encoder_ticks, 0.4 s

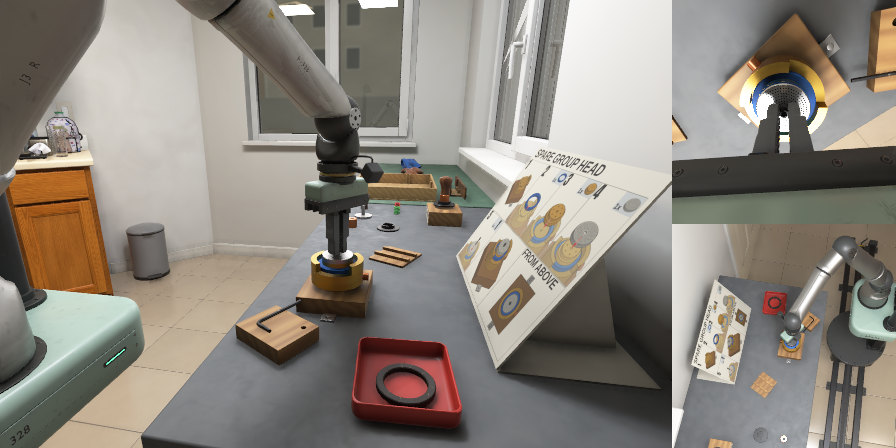R joints -11 34 41 100 -26 56 99, 426 343 101, 0 0 -100, -59 -81 0, 9. Torso joints 449. Base. Camera 541 -276 326, -18 94 -28, 98 19 0
1918,2432,2512,3190,1753,2683,3169,9,449,0,0,2048

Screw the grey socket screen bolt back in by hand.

1819,2396,2370,3190,1851,2658,3673,0,449,0,0,2048
